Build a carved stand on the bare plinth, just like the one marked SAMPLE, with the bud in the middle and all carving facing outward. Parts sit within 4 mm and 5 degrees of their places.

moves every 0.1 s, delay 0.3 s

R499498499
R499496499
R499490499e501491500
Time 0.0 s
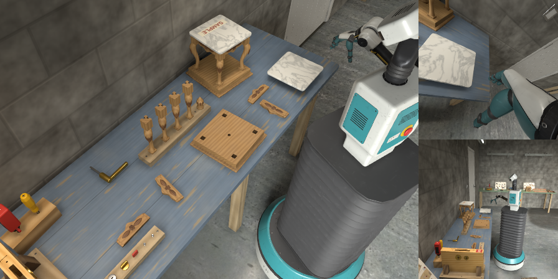C552 R651777597500600500448500586096t515488623i521606624m504606625r487607622l472604602e710763520

R499482499e500484499
R499474499e499477499
R499471499e500475500
R499473499e499476499
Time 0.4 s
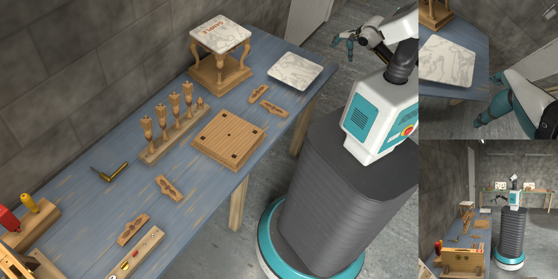C552 R651774597500600500448500586096t515488623i521606624m504606625r487607622l472604602e710760521

R499476499e499477498
R499477499e500477498
R499477499e500477499
R499478499e500478499
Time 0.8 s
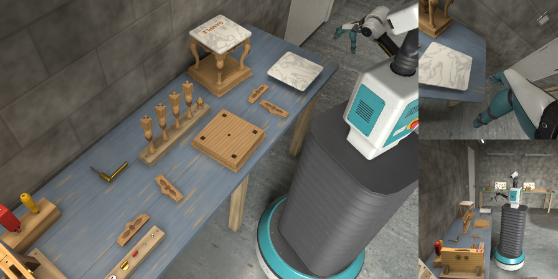C552 R651763597500600500448500586096t515488623i521606624m504606625r487607622l472604602e709751520

R499478499e501478499
R499479500e501479499
R499482500e501480498
R499488499e501484496
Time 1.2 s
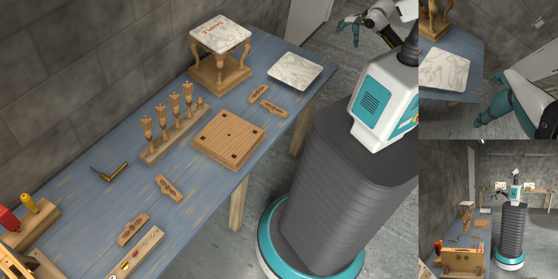C552 R651753597500600500448500586096t515488623i521606624m504606625r487607622l472604602e708742520

hold
R499499499
hold
hold
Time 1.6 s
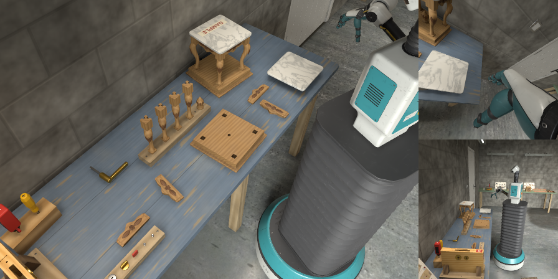C552 R651749597500600500448500586096t515488623i521606624m504606625r487607622l472604602e707736519

hold
hold
B500500503
B499500508
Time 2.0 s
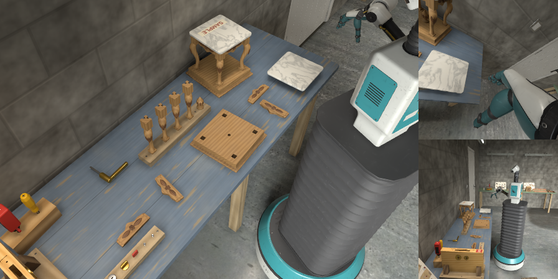C552 R651749597500600500448500586096t515488623i521606624m504606625r487607622l472604602e707737519

B499499514
B498499521
B497499529
B497499535
B496498541
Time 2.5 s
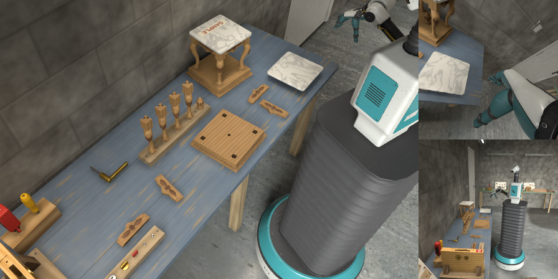C552 R647749597500600500446500584096t515488623i521606624m504606625r487607622l472604602e705737522

B496498547
B495497552
B495497558
B495497562
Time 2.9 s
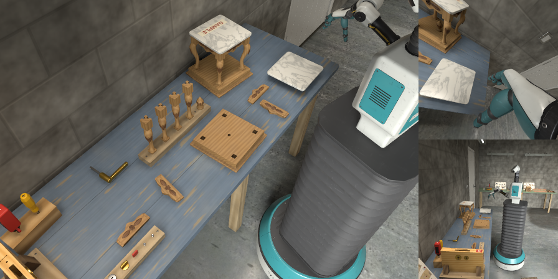C552 R632749597500600500437500577096t515488623i521606624m504606625r487607622l472604602e697737529

B494497567
B494497570
B493496575
B493496577
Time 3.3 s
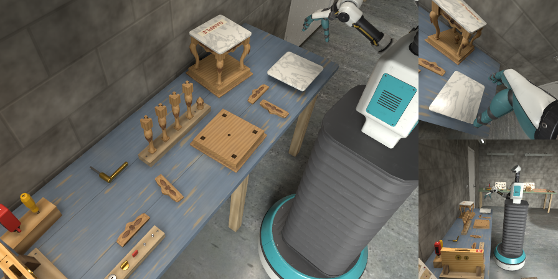C552 R608749593500600500424500565096t515488623i521606624m504606625r487607622l472604602e684737538

B493496580
B493496581
B493496582
B493496584
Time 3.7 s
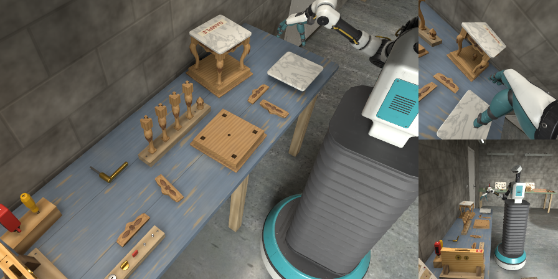C552 R579749582500600500411500545096t515488623i521606624m504606625r487607622l472604602e665737546

B493496585
B492496585
B492496584
B493496583
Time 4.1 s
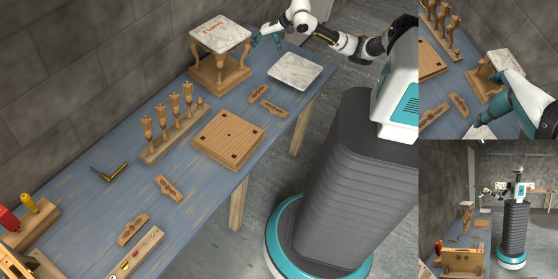C552 R551749563500600500402500522096t515488623i521606624m504606625r487607622l472604602e643737550

B493496581
B493496578
B494497575
B494497571
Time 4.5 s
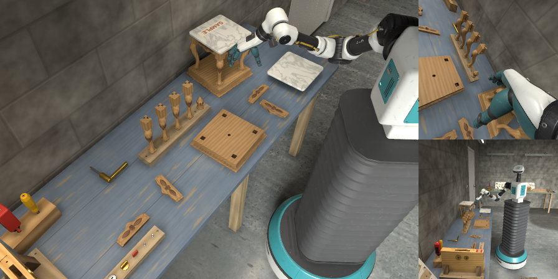C552 R529749537500600500400500497096t515488623i521606624m504606625r487607622l472604602e622737547

B494497568
B494497564
B495497558
B495497554
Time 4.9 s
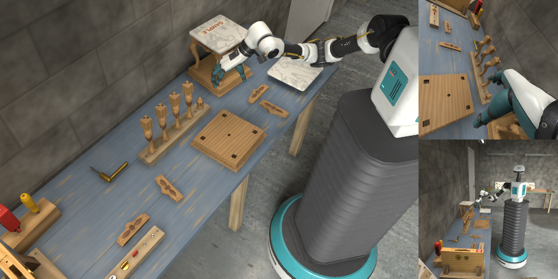C552 R515749510500600500403500474096t515488623i521606624m504606625r487607622l472604602e604737541

B496498548
B496498542
B497499536
B497499529
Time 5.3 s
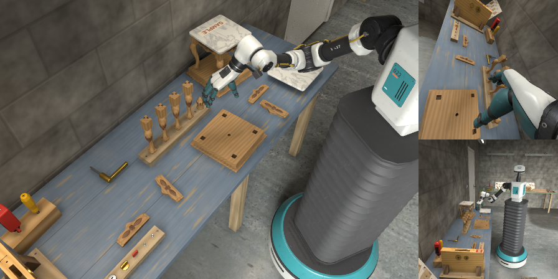C552 R509749488500600500409500458096t515488623i521606624m504606625r487607622l472604602e591737534

B498499523
B498499517
B499500509
hold
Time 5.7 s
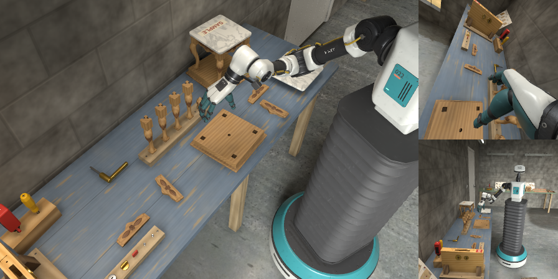C552 R507749474500600500414500449096t515488623i521606624m504606625r487607622l472604602e585737529

hold
R495500509501505500500t500502501i500498501m500498500r500498500l500499501
R489501520502510501500t500505502r500495500l500497502
R484502530502513502500t500504501i500496501m500496500
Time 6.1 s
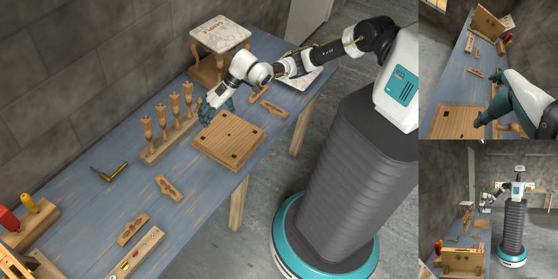C552 R507749471500600500415500447096t515488623i521606624m504606625r487607622l472604602e584737528

R481503534502515502500t500506501i500494501m500495500r500495500l500497501
R480502537503516502500m500495500r500496500l500497502
R480500538503517503500i500495500m500495500r500495500
R481499538503516504500t500502500m500495500r500496500l500496502
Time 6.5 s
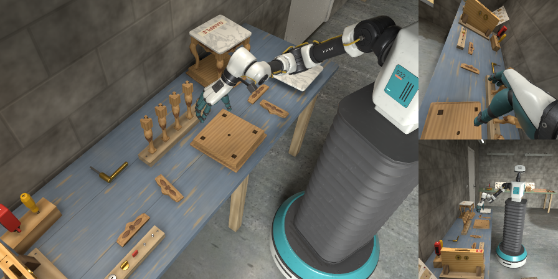C552 R502750480499600502409500459096t515492624i521602625m504603625r488602622l472602604e584732535

R481497539503516504500t500507500i500497500m500495500r500495500l501496502
R481495540503515505500i500496500m500495500r500495500l500499501
R481493540503515506500t500507499m500495500r500495500l500495502
R481491540503514507500t500502499i500496500m500495500r500495500l500496502
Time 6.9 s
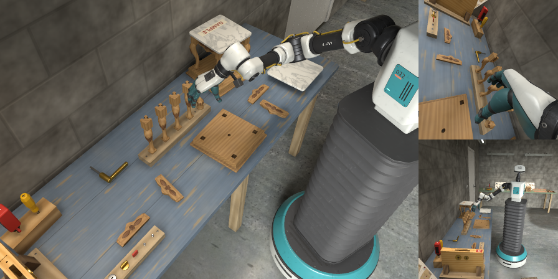C552 R493751496496600506402497481084t515497626i521596626m504597625r488596622l472597606e583724543

R483490539503513506500t500503500i500496500m500495500r500495500l500495502
R486494536502513505500t500504500m500495500r500495500l500496501
R489502532501513504500t500505500i500496500m500495500r500495500l500496501
R494513527499513502500i500496500m500495500r500495500l500496500
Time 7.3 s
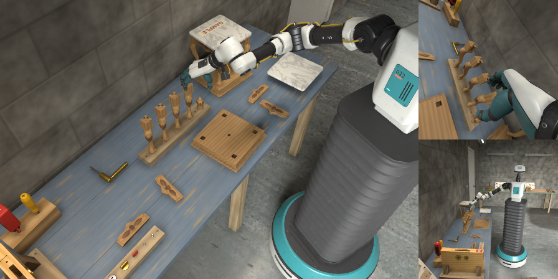C552 R484749513490599511401489502071t515504624i521591626m504590625r488590622l472592608e582716549

R500523522496513499500t500504500i500491500m500495500r500495500l500496500
R505534520494514497500t500504500i500496500m500495500r500495500l500496500
R508542520493515496500t500504500i500496500m500495500l500496500
R511544518493515496500t500504500i500497500m500497500
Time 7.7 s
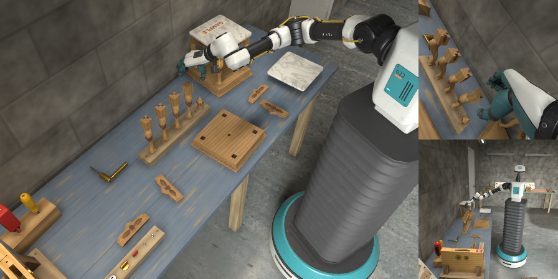C552 R480752526488598513403486520061t515509624i521586626m504584625r488583622l472586609e583715550

R512542517494514496500t500506500i500495500
R512536513495512496500t500502500i500498500
R510527510496509497500
R506514505498505499500
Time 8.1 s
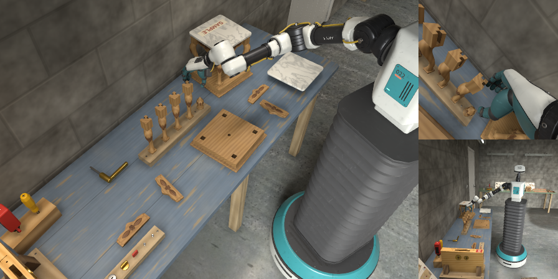C552 R484769534496600504409495541050t515514624i521580626m504579625r488580622l472581609e586723547

Rt500499500
hold
hold
hold
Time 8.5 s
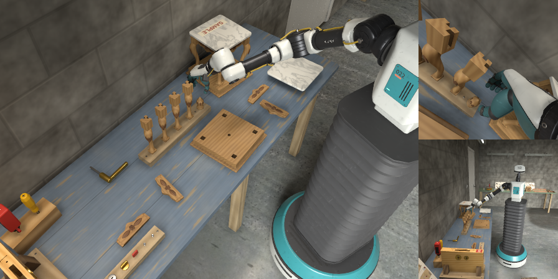C552 R487779538500600500414500551048t515515624i521578626m504579625r488579622l472581609e588725545

hold
R500497498
R500496498
hold
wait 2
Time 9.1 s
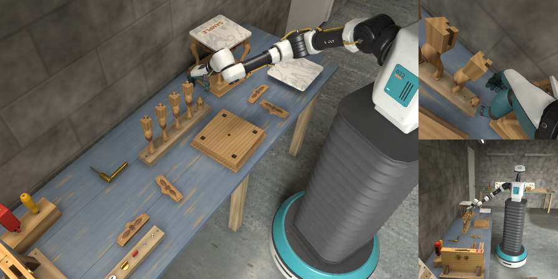C552 R487779538500600500414500551049t515515624i521578626m504579625r488579622l472581609e588726545

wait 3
R501509500
R502520501
R502528501
R501528501t500501500i500499500r500499500l500499500
R501527500t500505500i500496500m500499500
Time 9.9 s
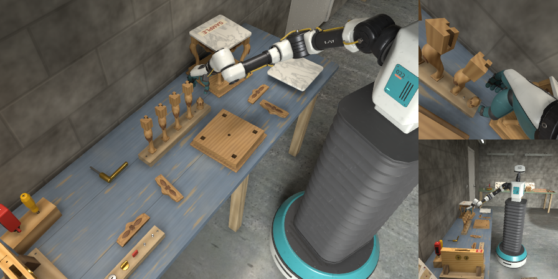C552 R487781538500600500414500551049t515515624i521578626m504579625r488579622l472581609e588728543

R501525500t500501500i500499500m499500500r500498500l500498500
R501522499t500505500i500497500m500498500l500499500
R501520499t500499500i500501500
R501511499
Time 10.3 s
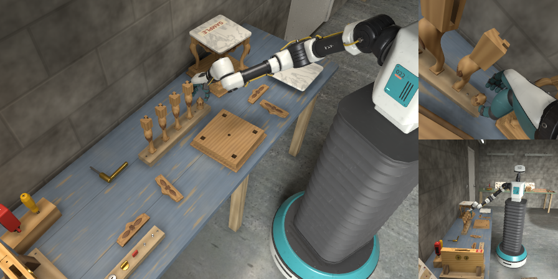C552 R487793538500600500414500551045t515517625i521576626m504579625r488579622l472580609e589734537

hold
hold
Rt500505500i500494500m500495500r500495500l500496500
hold
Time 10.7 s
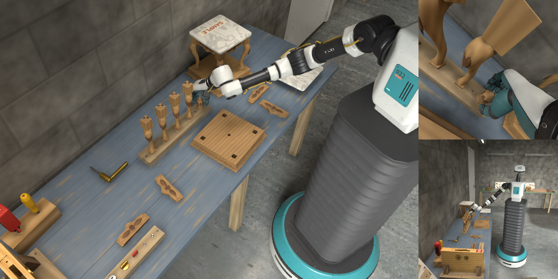C552 R487800538500600500414500551044t515517625i521577626m504577625r488577622l472579609e588737533

Rt500505500i500494500m500495500r500495500l500496500
Rt500504500i500494500m500495500r500495500l500496500
Rt500504500i500494500m500495500r500495500l500495500
Rt500504500i500493500m500495500r500495500l500495500
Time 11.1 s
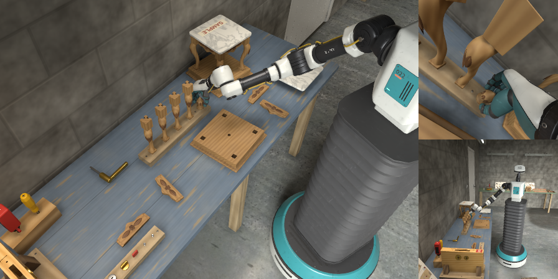C552 R487800538500600500414500551035t515522625i521571626m504572625r488573622l472576609e588737533

Rt500505500i500493500m500495500r500495500l500495500
Rt499500500i500499500m500498500r500495500l500495500
Rt500507498i500495498m500499499r500494500l500492500
Rt501514496i500492497m500498498
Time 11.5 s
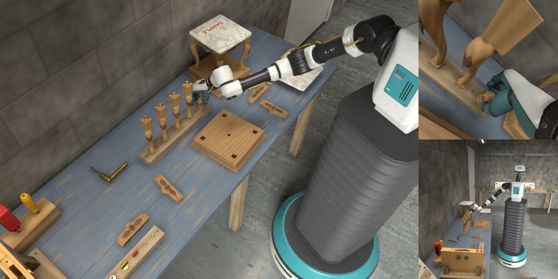C552 R487800538500600500414500551026t515524625i521565626m504567626r488566622l472570609e588737533

Rt502519495i500490497m500496499
Rm500495498
Ri499489497r500499500
Rm500493498
